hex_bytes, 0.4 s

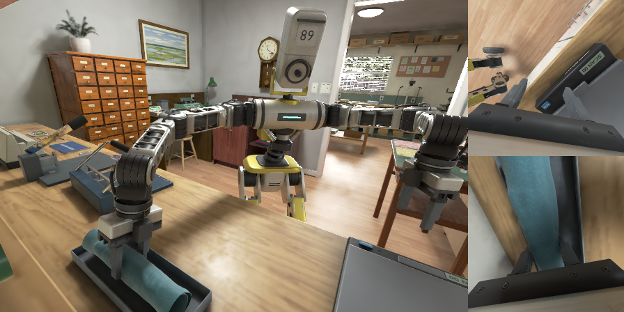R -207 376 347, -11 98 -16, 55 19 81, 46. L 452 291 443, 0 100 0, -9 0 -100, 72. Base. Camera 1224, 1 34 94, 100 -4 0

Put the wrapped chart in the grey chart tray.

8038CA8837367F28079CA80080080080080080058A800800800
